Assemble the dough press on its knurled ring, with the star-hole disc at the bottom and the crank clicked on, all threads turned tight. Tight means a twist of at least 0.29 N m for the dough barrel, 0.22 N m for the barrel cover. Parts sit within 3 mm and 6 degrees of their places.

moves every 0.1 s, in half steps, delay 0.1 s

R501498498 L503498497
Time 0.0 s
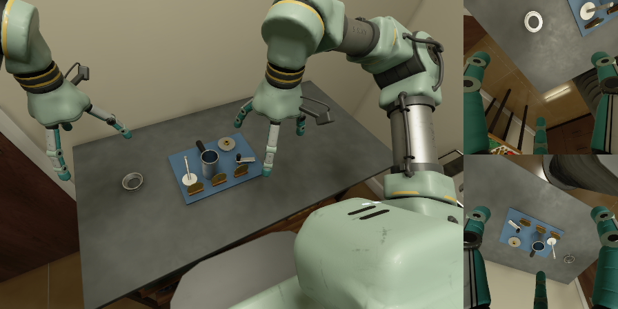C552 R526590331500600500407500463142t500418647i571541647m429541647e589555349 L428595330500600500593500538142t500582647i571459647m429459647e403551265

B500495495
B499483482
B496467465
B494454451
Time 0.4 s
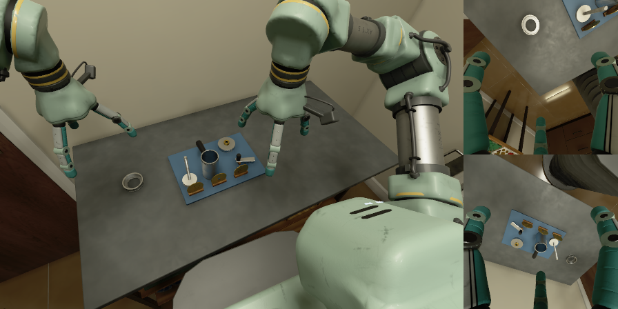C552 R530590332501600500406501465142t500418647i571541647m429541647e594555349 L432596333501600500594499535142t500582647i571459647m429459647e406551268

B494448445
B495450446
B495458455
B497473471
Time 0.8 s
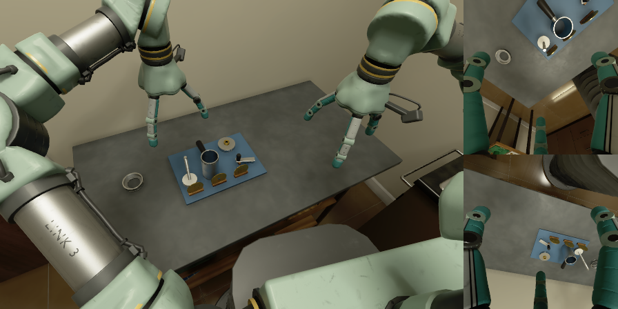C552 R571591337499600499402499480142t500418647i571541647m429541647e630555343 L474594353499600499598501520142t500582647i571459647m429459647e432550291

hold
L472502493
hold
hold
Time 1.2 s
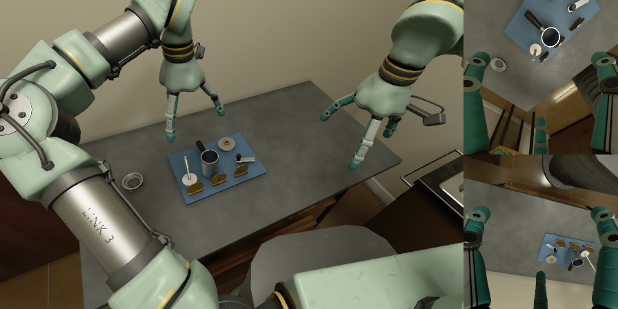C552 R573590335500600500401500483142t500418647i571541647m429541647e639554340 L477595355500600500599500517142t500582647i571459647m429459647e440551297

hold
hold
hold
hold
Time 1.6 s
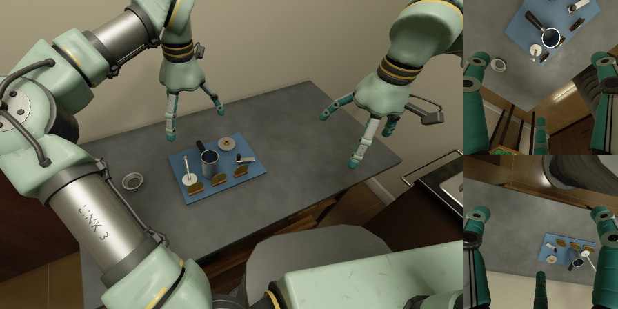C552 R576591336500600500401500484142t500418647i571541647m429541647e641555340 L480595356500600500599500517142t500582647i571459647m429459647e441550298

hold
hold
hold
hold
